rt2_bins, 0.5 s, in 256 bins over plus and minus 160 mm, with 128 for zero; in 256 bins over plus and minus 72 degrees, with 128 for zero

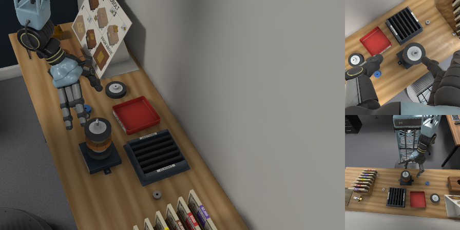R 530 49 1043, 43 -32 -85, -61 -79 -1, 103, tips 0 -65 176, 30 124 157, 0 62 179, -30 123 159. Camera 297 -812 1944, 37 57 -74, 89 -45 9

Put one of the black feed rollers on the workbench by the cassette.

0 125 89 91 128 127 106 81 128 128 128 128 128 128 128 128 128 128 128 128
